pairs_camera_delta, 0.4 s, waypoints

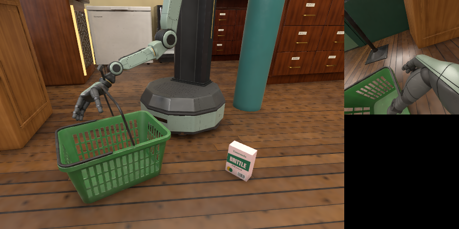R -396 -7 898, 9 91 -40, -95 20 24, 115, tips 19 -13 147, 27 125 149, 5 126 150, -16 126 145. Camera 656, 0 -90 -44

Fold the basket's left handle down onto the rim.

position x=+50 y=-13 z=+24 rotation rx=-0.1 ry=+0.9 rz=+0.5 thumb thumb_x=+0 thumb_y=+1 thumb_z=+0 index index_x=+0 index_y=+0 index_z=+0 middle middle_x=+0 middle_y=+0 middle_z=+0 ring ring_x=+0 ring_y=+0 ring_z=+0
